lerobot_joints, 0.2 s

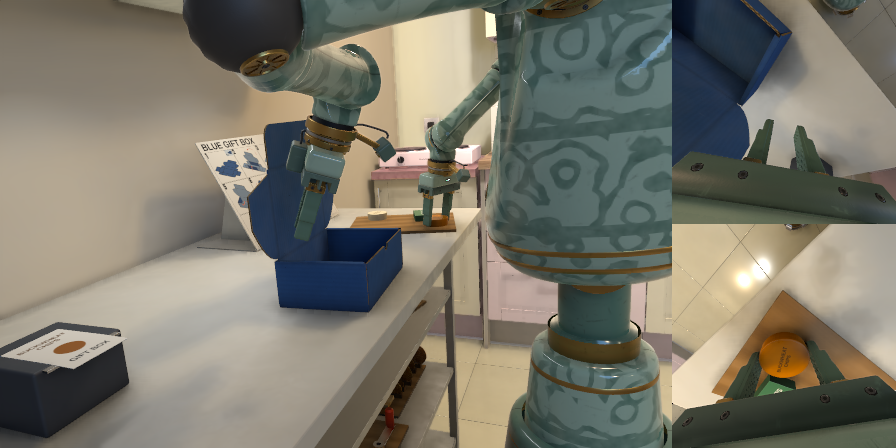R joints 86 80 -125 103 79 -51 76, 346 -483 884, 15 -7 -99, 44 90 0, 62. L joints 80 49 -98 135 79 -101 150, 379 177 1018, 38 2 -92, -44 88 -17, 30. Torso joints 430. Base. Camera 33 823 1173, 41 -89 -21, -91 -40 -8
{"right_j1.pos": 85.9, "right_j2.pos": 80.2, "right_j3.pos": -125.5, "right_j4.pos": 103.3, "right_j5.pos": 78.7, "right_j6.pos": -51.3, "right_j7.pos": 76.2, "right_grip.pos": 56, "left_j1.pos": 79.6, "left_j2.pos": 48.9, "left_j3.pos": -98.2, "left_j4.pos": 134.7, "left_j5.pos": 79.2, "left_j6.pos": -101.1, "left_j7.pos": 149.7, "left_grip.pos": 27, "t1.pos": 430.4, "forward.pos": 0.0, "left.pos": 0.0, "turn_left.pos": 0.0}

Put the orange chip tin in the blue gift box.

{"right_j1.pos": 90.1, "right_j2.pos": 84.5, "right_j3.pos": -122.4, "right_j4.pos": 109.7, "right_j5.pos": 82.5, "right_j6.pos": -60.2, "right_j7.pos": 75.2, "right_grip.pos": 51, "left_j1.pos": 79.6, "left_j2.pos": 49.0, "left_j3.pos": -98.2, "left_j4.pos": 134.8, "left_j5.pos": 79.1, "left_j6.pos": -101.1, "left_j7.pos": 149.7, "left_grip.pos": 27, "t1.pos": 430.5, "forward.pos": 0.0, "left.pos": -0.1, "turn_left.pos": 0.0}
